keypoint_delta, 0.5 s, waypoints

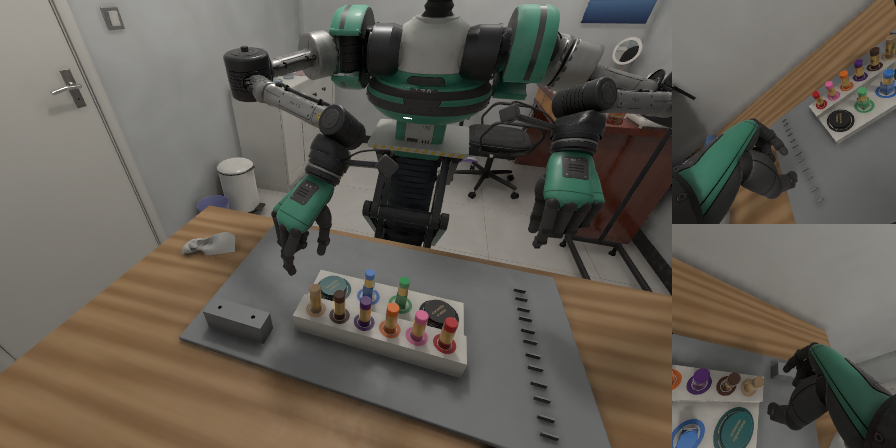R -50 354 389, 0 100 0, -67 0 -74, 32, tips 15 15 124, 15 82 125, 6 44 74, -10 41 66, -21 39 60. L 343 321 414, -1 100 1, 31 -1 95, 15, tips 15 -26 125, 16 -68 126, 6 -43 74, -10 -40 66, -21 -39 60. Base. Camera 1292, 0 59 81, 100 0 0

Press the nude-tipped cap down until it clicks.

R445478605489499505516500497t499501501i500495501m500499500r500500500l501500500 L499500500502499505499500497t500500500i500500500m500500500r500500499l500500500 B500500500
